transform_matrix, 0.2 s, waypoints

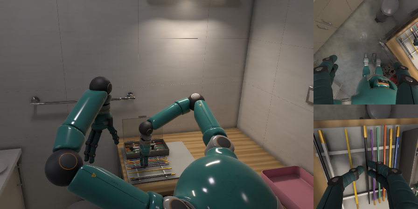R 489 -258 43, 12 -12 -99, 66 -73 17, 7, tips 0 -13 145, 12 12 147, -12 12 146. L 422 123 339, 0 0 -100, 0 -100 0, 126, tips 0 75 145, 12 -74 147, -12 -74 147. Base. Camera -146 742 806, 46 -82 -33, -87 -50 2
right matrix: 0.740 0.662 0.119 0.489 0.673 -0.730 -0.122 -0.258 0.006 0.170 -0.985 0.043; gripper: 0.007; thumb: 0.000 -0.013 0.145; index: 0.012 0.012 0.147; middle: -0.012 0.012 0.146
left matrix: 1.000 -0.001 0.004 0.422 -0.001 -1.000 0.003 0.123 0.004 -0.003 -1.000 0.339; gripper: 0.126; thumb: 0.000 0.075 0.145; index: 0.012 -0.074 0.147; middle: -0.012 -0.074 0.147
base: 0.000 0.000 0.000

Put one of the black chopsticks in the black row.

right matrix: 0.740 0.662 0.122 0.491 0.673 -0.730 -0.122 -0.258 0.008 0.172 -0.985 0.036; gripper: 0.008; middle: -0.012 0.011 0.147
